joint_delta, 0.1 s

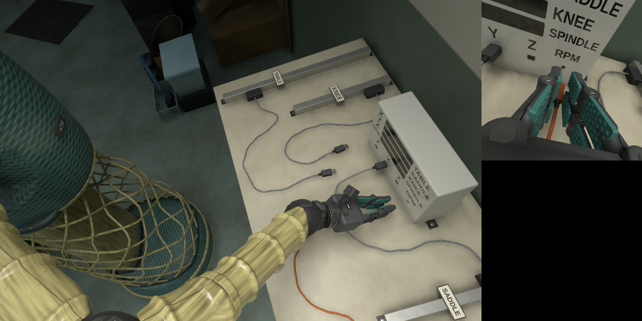R joints 99 40 43 92 -6 36 125, 967 -272 73, 90 11 -43, 13 -99 1, 13. Torso joints 778. Camera 733 -536 891, -12 50 -86, 97 -11 -20

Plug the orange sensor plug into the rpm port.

R500498500496502498500487
